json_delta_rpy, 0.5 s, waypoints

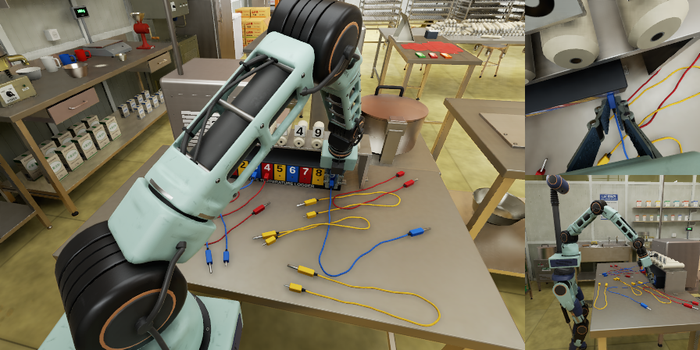R 606 -296 905, 35 -2 -93, -8 -100 -1, 14. Base. Camera -110 -182 1465, 79 13 -60, 14 -99 -3

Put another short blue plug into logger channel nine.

{"arm": {"position": {"x": 11.1, "y": -0.7, "z": 1.5}, "rotation": {"roll": -0.3, "pitch": -2.2, "yaw": 0.0}, "grip": 0.00}, "base": {"forward": 0.5, "left": 0.0, "turn_left": 0.0}}
